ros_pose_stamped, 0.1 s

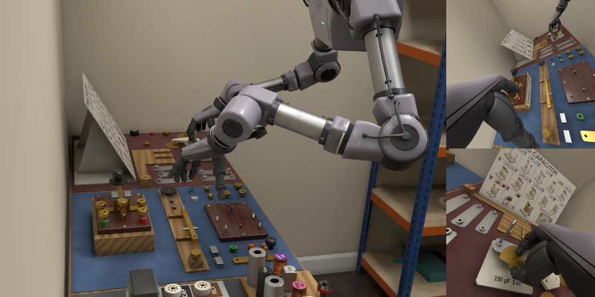R 367 -446 58, 6 4 -100, 100 -2 6, 25, tips 16 27 124, 22 67 125, 5 68 124, -12 42 58, -27 39 53. L 369 289 210, 3 -4 -100, -64 77 -5, 96, tips 15 12 123, 26 -105 124, 5 -106 125, -16 -106 122, -40 -102 103. Base. Camera 399 1439 721, -6 -94 -34, -100 4 5
right_pose: {position: {x: 0.3672, y: -0.4460, z: 0.0578}, orientation: {x: 0.715, y: 0.698, z: 0.035, w: 0.006}}
right_gripper: {position: 0.0252}
right_thumb: {thumb_x: 0.0155, thumb_y: 0.0272, thumb_z: 0.1236}
right_index: {index_x: 0.0223, index_y: 0.0674, index_z: 0.1250}
right_middle: {middle_x: 0.0050, middle_y: 0.0675, middle_z: 0.1243}
right_ring: {ring_x: -0.0117, ring_y: 0.0421, ring_z: 0.0582}
right_little: {little_x: -0.0275, little_y: 0.0390, little_z: 0.0532}
left_pose: {position: {x: 0.3688, y: 0.2888, z: 0.2105}, orientation: {x: -0.340, y: 0.940, z: -0.025, w: 0.009}}
left_gripper: {position: 0.0960}
left_thumb: {thumb_x: 0.0150, thumb_y: 0.0120, thumb_z: 0.1231}
left_index: {index_x: 0.0259, index_y: -0.1054, index_z: 0.1244}
left_middle: {middle_x: 0.0050, middle_y: -0.1062, middle_z: 0.1253}
left_ring: {ring_x: -0.0161, ring_y: -0.1063, ring_z: 0.1217}
left_little: {little_x: -0.0397, little_y: -0.1020, little_z: 0.1032}
base: {forward: 0.0000, left: 0.0000, turn_left: 0.000}

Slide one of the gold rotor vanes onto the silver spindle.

right_pose: {position: {x: 0.3672, y: -0.4460, z: 0.0588}, orientation: {x: 0.715, y: 0.698, z: 0.036, w: 0.006}}
right_gripper: {position: 0.0288}
right_thumb: {thumb_x: 0.0147, thumb_y: 0.0251, thumb_z: 0.1246}
right_index: {index_x: 0.0229, index_y: 0.0683, index_z: 0.1250}
right_middle: {middle_x: 0.0050, middle_y: 0.0682, middle_z: 0.1253}
right_ring: {ring_x: -0.0117, ring_y: 0.0411, ring_z: 0.0632}
right_little: {little_x: -0.0275, little_y: 0.0380, little_z: 0.0582}
left_pose: {position: {x: 0.3688, y: 0.2891, z: 0.2105}, orientation: {x: -0.340, y: 0.940, z: -0.025, w: 0.009}}
base: {forward: 0.0002, left: -0.0001, turn_left: 0.000}
